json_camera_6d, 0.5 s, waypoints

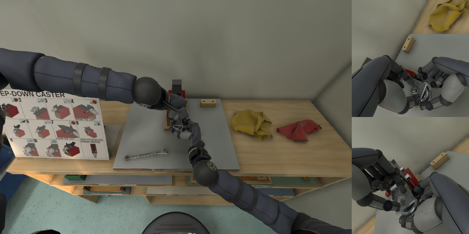R 4 32 577, -75 -31 59, 63 -59 51, 23, tips 14 20 124, 14 72 125, 6 45 63, -10 43 56, -22 42 51. L 4 9 551, 0 65 76, -62 60 -50, 10, tips 15 -29 124, 15 -65 126, 6 -43 74, -10 -40 66, -22 -39 60. Base. Head 0 50. Camera 607, 0 -64 -77
{"right": {"position": [0.004, 0.032, 0.577], "rotation": [-0.188, -0.751, -0.633, 0.633, -0.586, 0.506], "gripper": 0.023, "thumb": [0.014, 0.020, 0.124], "index": [0.014, 0.072, 0.125], "middle": [0.006, 0.045, 0.063], "ring": [-0.010, 0.043, 0.056], "little": [-0.022, 0.042, 0.051]}, "left": {"position": [0.004, 0.009, 0.551], "rotation": [0.781, 0.476, -0.405, -0.625, 0.597, -0.504], "gripper": 0.010, "thumb": [0.015, -0.029, 0.124], "index": [0.015, -0.065, 0.126], "middle": [0.006, -0.043, 0.074], "ring": [-0.010, -0.040, 0.066], "little": [-0.022, -0.039, 0.060]}, "base": [0.000, 0.000, 0.000], "head": [-0.001, 0.872]}

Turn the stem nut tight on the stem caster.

{"right": {"position": [0.004, 0.031, 0.576], "rotation": [-0.188, -0.750, -0.635, 0.633, -0.586, 0.506], "gripper": 0.009, "thumb": [0.017, 0.038, 0.121], "index": [0.018, 0.053, 0.121], "middle": [0.006, 0.045, 0.063], "ring": [-0.010, 0.043, 0.056], "little": [-0.022, 0.042, 0.051]}, "left": {"position": [0.005, 0.008, 0.552], "rotation": [0.920, -0.301, 0.250, 0.391, 0.705, -0.592], "gripper": 0.011, "thumb": [0.015, -0.028, 0.124], "index": [0.015, -0.066, 0.126], "middle": [0.006, -0.043, 0.074], "ring": [-0.010, -0.040, 0.066], "little": [-0.021, -0.039, 0.059]}, "base": [0.000, 0.000, 0.000], "head": [-0.003, 0.872]}
